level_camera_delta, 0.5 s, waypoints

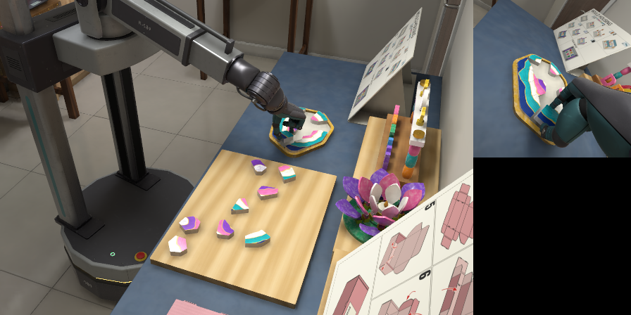R 152 831 1175, -1 100 -1, 80 1 60, 13, tips 15 23 122, 15 70 123, 7 33 70, -8 29 64, -17 31 57. Base. Camera 1682, 0 62 79, 100 0 0

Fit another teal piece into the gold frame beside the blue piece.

R502505502501499499487t501514496i502486497m500500501r500500499l501499501 B500500500
